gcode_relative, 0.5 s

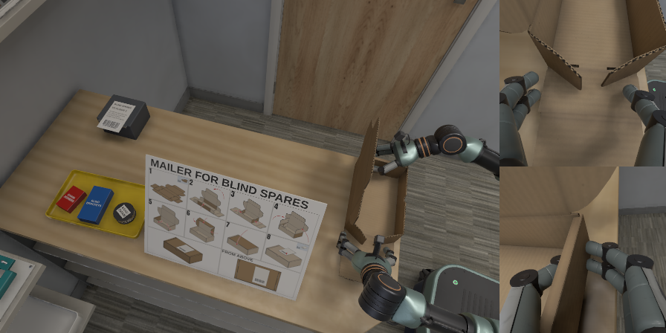R 715 -83 28, 76 39 -52, 35 -92 -17, 5, tips 0 -12 143, 12 11 145, -12 10 144. L 649 179 35, 12 -71 -69, -99 -17 0, 101, tips 0 58 146, 12 -60 147, -12 -60 147. Base. Camera 806 591 905, 22 -49 -84, -90 -43 1

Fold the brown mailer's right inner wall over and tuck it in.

T1 G91 G1 X0.0 Y0.0 Z0.0 A0.0 B0.0 C0.0 S0.0
T2 G91 G1 X-0.6 Y3.1 Z0.5 A-0.1 B-0.5 C0.5 S78.1
T2 M100 (thumb) 0.0 -9.1 -0.1
T2 M100 (index) 0.0 11.6 -0.1
T2 M100 (middle) 0.0 11.2 -0.1
